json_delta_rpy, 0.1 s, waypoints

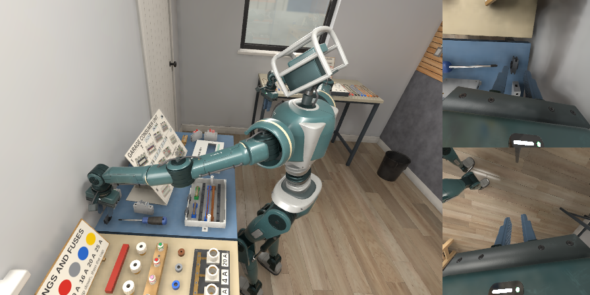R 391 -383 197, 0 -1 -100, 93 -36 0, 22. L 464 678 59, 12 7 -99, 86 49 14, 33. Base. Camera -260 872 847, 51 -64 -58, -75 -66 6

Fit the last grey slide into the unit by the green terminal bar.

{"right": {"position": {"x": -0.1, "y": 0.3, "z": -0.2}, "rotation": {"roll": 0.4, "pitch": 0.0, "yaw": 0.0}}, "left": {"position": {"x": -0.2, "y": -0.1, "z": -33.9}, "rotation": {"roll": 0.3, "pitch": 0.0, "yaw": -0.5}}}
